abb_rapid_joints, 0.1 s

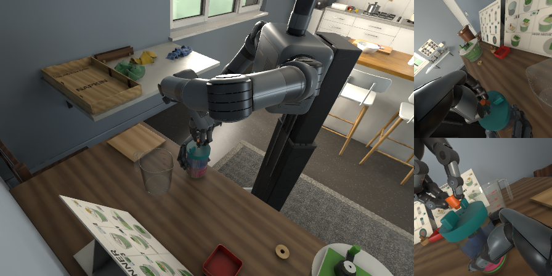R joints 16 32 -70 107 28 -12 71, 361 156 59, -35 83 -43, 92 39 0, 80, tips 16 -2 124, 28 93 125, 6 94 125, -17 92 121. L joints 85 57 -96 110 -80 102 17, 361 162 178, 0 0 -100, 63 -78 0, 11, tips 17 -31 123, 24 -58 125, 6 -59 125, -13 -42 57. Torso joints 762. Base. Camera 436 794 747, -12 -75 -65, -99 8 10
T_ROB_R: MoveAbsJ [16.0,31.8,-70.2,106.5,28.2,-11.6,71.1], vmax, fine, tool0;
T_ROB_R: g_MoveTo 79.6;
T_ROB_R: Set_thumb [15.9,-2.4,124.5];
T_ROB_R: Set_index [27.8,93.1,124.8];
T_ROB_R: Set_middle [5.6,94.4,124.7];
T_ROB_R: Set_ring [-16.7,92.3,120.8];
T_ROB_L: MoveAbsJ [85.1,56.8,-96.1,110.2,-79.5,101.5,17.3], vmax, fine, tool0;
T_ROB_L: g_MoveTo 10.7;
T_ROB_L: Set_thumb [16.8,-31.0,122.9];
T_ROB_L: Set_index [24.4,-57.6,124.6];
T_ROB_L: Set_middle [5.6,-58.9,124.6];
T_ROB_L: Set_ring [-13.5,-41.9,56.9];
Set_torso [762.5];
Set_base [0.0,0.0,0.0];

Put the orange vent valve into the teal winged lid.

T_ROB_R: MoveAbsJ [16.0,31.9,-70.3,106.6,28.3,-11.5,71.1], vmax, fine, tool0;
T_ROB_R: g_MoveTo 64.4;
T_ROB_R: Set_thumb [17.2,35.7,124.5];
T_ROB_R: Set_index [25.3,64.9,123.3];
T_ROB_R: Set_middle [5.6,80.2,123.8];
T_ROB_R: Set_ring [-15.2,86.2,121.5];
T_ROB_L: MoveAbsJ [84.2,55.9,-96.6,109.6,-80.3,100.7,17.7], vmax, fine, tool0;
T_ROB_L: g_MoveTo 0.0;
T_ROB_L: Set_thumb [18.7,-48.5,117.0];
T_ROB_L: Set_index [23.5,-49.2,121.4];
T_ROB_L: Set_middle [5.6,-50.2,120.5];
T_ROB_L: Set_ring [-13.3,-41.5,57.2];
